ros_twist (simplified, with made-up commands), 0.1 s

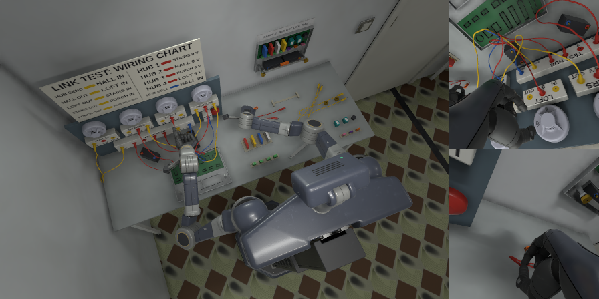R 619 0 92, 0 0 -100, 88 -48 0, 0, tips 17 40 107, 19 52 108, 7 45 63, -10 43 56, -22 42 51. L 563 358 326, 99 11 0, -3 26 97, 16, tips 15 -25 125, 15 -69 125, 6 -44 74, -10 -40 66, -22 -39 60. Base. Camera -17 310 1474, 34 -10 -93, -35 -94 -3

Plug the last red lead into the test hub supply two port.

right_twist: {linear: {x: 0.000, y: 0.030, z: -0.116}, angular: {x: -0.01, y: -0.02, z: 0.36}}
right_gripper: {position: 0.000}
right_thumb: {thumb_x: 0.000, thumb_y: 0.000, thumb_z: 0.000}
right_index: {index_x: 0.000, index_y: 0.000, index_z: 0.000}
right_middle: {middle_x: 0.000, middle_y: 0.000, middle_z: 0.000}
right_ring: {ring_x: 0.000, ring_y: 0.000, ring_z: 0.000}
right_little: {little_x: 0.000, little_y: 0.000, little_z: 0.000}
left_twist: {linear: {x: 0.000, y: 0.000, z: 0.000}, angular: {x: 0.00, y: 0.00, z: 0.00}}
left_gripper: {position: 0.016}
left_thumb: {thumb_x: 0.000, thumb_y: 0.000, thumb_z: 0.000}
left_index: {index_x: 0.000, index_y: 0.000, index_z: 0.000}
left_middle: {middle_x: 0.000, middle_y: 0.000, middle_z: 0.000}
left_ring: {ring_x: 0.000, ring_y: 0.000, ring_z: 0.000}
left_little: {little_x: 0.000, little_y: 0.000, little_z: 0.000}
cmd_vel: {linear: {x: 0.000, y: 0.000}, angular: {z: 0.00}}
